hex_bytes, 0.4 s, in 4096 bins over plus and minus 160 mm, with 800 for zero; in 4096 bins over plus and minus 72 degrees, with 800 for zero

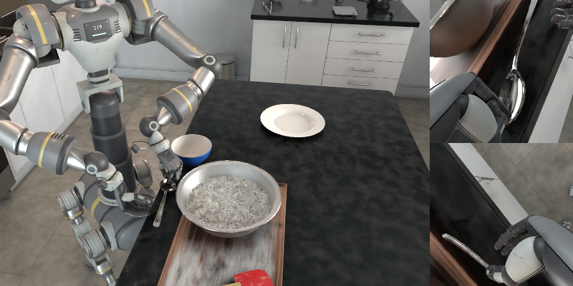R -202 824 847, 96 26 -9, -27 96 -11, 24, tips 13 21 104, 18 58 105, 3 58 106, -10 58 102, -23 60 92. L -155 863 1015, -7 100 5, -78 -8 63, 0, tips 18 -37 67, 15 -37 104, 5 -37 62, -9 -34 55, -19 -33 50. Camera 879, 0 57 82, 100 0 0

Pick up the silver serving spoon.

8227F59677C67C980CB2D8008008008008008008008008008008008008008008007FF7FF800800800800FFF8008008007F97E2808800800800800800800800800800
